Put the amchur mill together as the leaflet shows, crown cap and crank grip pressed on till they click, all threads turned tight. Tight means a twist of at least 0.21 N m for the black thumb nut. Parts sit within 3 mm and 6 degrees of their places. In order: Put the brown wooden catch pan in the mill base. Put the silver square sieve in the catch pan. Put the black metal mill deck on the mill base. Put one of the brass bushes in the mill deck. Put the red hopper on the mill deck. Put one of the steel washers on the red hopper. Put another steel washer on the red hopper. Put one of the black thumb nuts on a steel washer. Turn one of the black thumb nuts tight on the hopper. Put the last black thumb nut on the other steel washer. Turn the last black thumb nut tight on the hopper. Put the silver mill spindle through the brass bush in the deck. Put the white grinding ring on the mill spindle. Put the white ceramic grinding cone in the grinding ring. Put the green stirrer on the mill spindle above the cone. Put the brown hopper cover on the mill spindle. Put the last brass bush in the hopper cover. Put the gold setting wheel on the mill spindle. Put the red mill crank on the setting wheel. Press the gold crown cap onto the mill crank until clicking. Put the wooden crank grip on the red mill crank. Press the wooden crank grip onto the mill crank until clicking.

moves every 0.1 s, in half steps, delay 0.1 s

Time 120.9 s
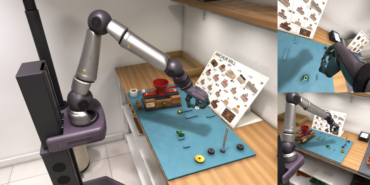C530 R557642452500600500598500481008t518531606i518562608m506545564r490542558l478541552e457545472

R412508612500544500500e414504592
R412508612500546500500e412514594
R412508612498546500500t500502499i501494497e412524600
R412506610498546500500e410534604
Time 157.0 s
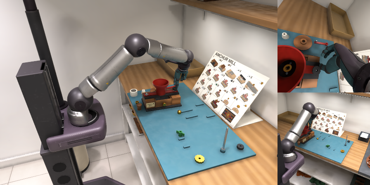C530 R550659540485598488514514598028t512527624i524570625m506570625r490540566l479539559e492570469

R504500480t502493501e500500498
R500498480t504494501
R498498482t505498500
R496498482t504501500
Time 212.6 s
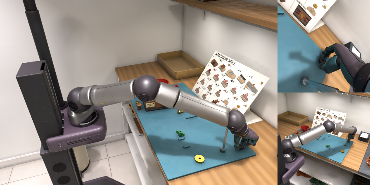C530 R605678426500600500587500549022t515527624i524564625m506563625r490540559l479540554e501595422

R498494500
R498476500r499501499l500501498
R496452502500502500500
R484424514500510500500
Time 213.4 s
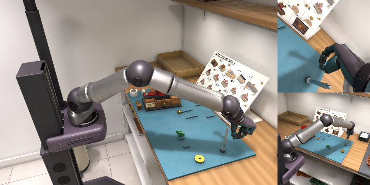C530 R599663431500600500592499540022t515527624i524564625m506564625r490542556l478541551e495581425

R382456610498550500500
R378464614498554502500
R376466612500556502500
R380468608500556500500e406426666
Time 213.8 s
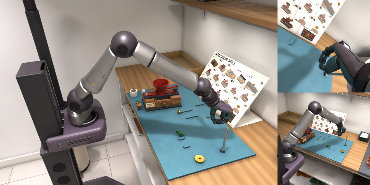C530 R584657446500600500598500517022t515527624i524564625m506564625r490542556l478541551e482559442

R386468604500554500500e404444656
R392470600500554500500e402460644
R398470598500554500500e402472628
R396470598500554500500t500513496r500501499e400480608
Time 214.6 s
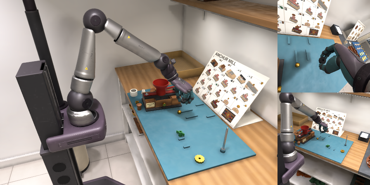C530 R547647481500600501589500455022t515527624i524564625m506564625r490543556l478541551e450545481

R382466612498562500500
R380466612498560502500
R380466614498558502500
R378468614498554502500
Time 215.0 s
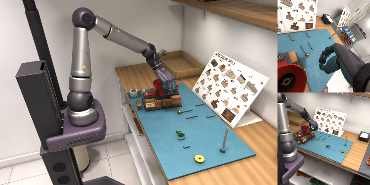C530 R528643499501600501570500428022t515527624i524564625m506564625r490543556l478541551e438544487

R378474616498550502500
R384494608498546502500
R402530592498540502500
R426562568498534502500
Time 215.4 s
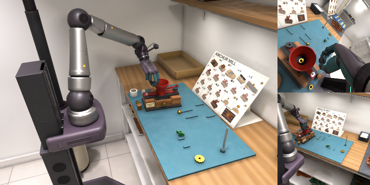C530 R510640516501600501548500412022t515527624i524564625m506564625r490543556l478541551e431545492

R456576542
R478568520500512502500
R492544506500506502500
R496522498
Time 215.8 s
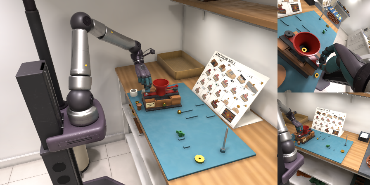C530 R503650523501600500537499407022t515527624i524564625m506564625r490543556l478541551e430551501

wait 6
R500498496
hold
hold
hold
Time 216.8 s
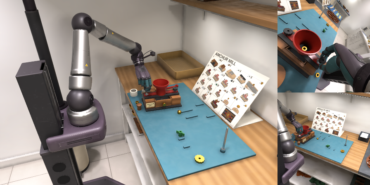C530 R503652523500600500536500407022t515527624i524564625m506564625r490543556l478541551e431552503

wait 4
R498500496
R498504496
R498506494
R500508494
R500508494
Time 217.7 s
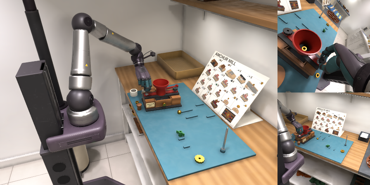C530 R503653523500600500536500407022t515527624i524564625m506564625r490543556l478541551e431552503

R500510494
R498510496
R498508496
R498506498
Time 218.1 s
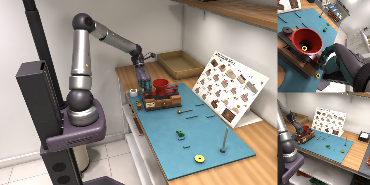C530 R503655522500600500536500407022t515527624i524564625m506564625r490543556l478541551e432552504

R498504498
R498504498
R498506498
hold
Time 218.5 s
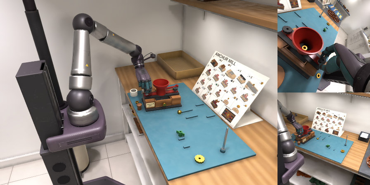C530 R503655522500600500536500407022t515527624i524564625m506564625r490543556l478541551e432553505

R500504496
hold
R500506496t502512498i499492498m500494498
R498506498
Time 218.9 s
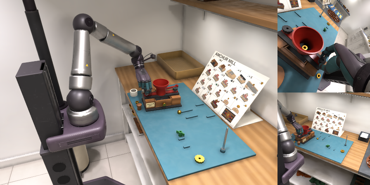C530 R503656522500600500536500407022t515527624i524564625m506564625r490543556l478541551e432553505

R498506498
R498506498
R498506498
R498508498
R498498498
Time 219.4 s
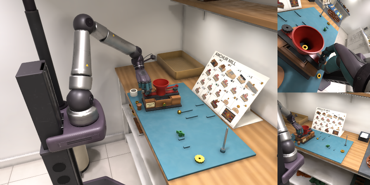C530 R503657522500600500536500407022t515527624i524564625m506564625r490543556l478541551e432553506

hold
Rt501513496
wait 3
Rt500506499i499496499m500497499
Rt500500501i500500501m500499500
Rt500498500i500502500m500502500
Rt500496500i500504500m500504500
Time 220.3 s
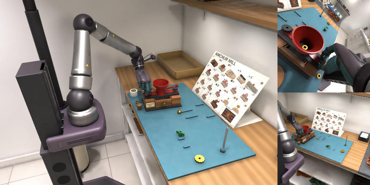C530 R503657522500600500536500407024t515526625i524565626m506564625r490543556l478541551e432553505

hold
Rt500499500
R500498498i500502500m500503500r500498504l500500503
Rl500499503
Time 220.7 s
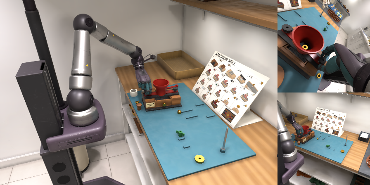C530 R503657522500600500536500407030t515523624i524569626m506568625r490543556l478541551e432553506

R498498498504500492500r500498507l501498506
R494500496510500478500l500499504
R494500490512500472500r500500504l500500503
R498500482r500500502l500500502
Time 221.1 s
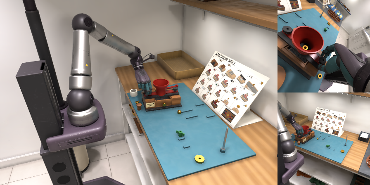C530 R503657522506600502536500407032t515524624i524570626m506570625r490540563l478540557e431553505

R508500482504500488500r500500502
R522500486r500500502
R530500486l501500501
R534500480
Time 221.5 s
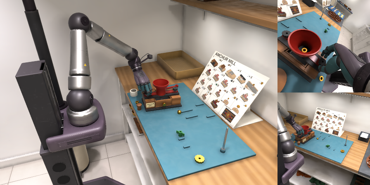C530 R504657521513599505536500407036t513519625i524570626m506570625r490541565l478540558e428552503

R528500470t502506500
R518500460t502508499
R502500456t501510499
R486500456t498512498
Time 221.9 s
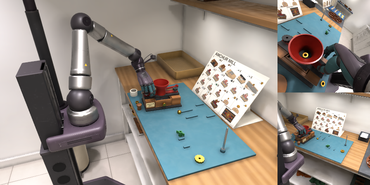C530 R509658517513599505536500407038t519517625i524570626m506570625r490541566l479540559e430552503

R472500464t495511498
R460500478t491507499
R458502496t491501500
R462502512t492497501
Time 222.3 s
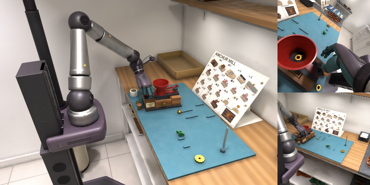C530 R505657512513599505535500406023t518532623i524570626m506570625r490541566l479540559e429550500

R472502524t495493501
R484500532t498493501
R498498536t500492501
R510498532t502493501
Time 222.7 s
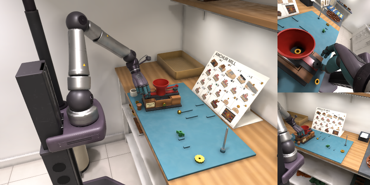C530 R501658516513599505536500407028t510528623i524570626m506570625r490541566l479540559e426550500

R524498526t504493501
R534500514t507495501
R538500500t508498501
R538500486t509501501
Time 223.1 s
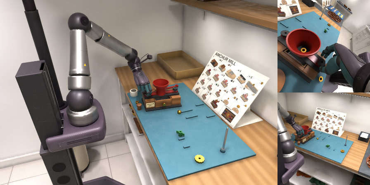C530 R504658520513599505536500407037t510518624i524570626m506570625r490541566l479540559e427551503

R530498472t507505500
R518498462t505508500
R502498458t502510499
R486498458t499508499
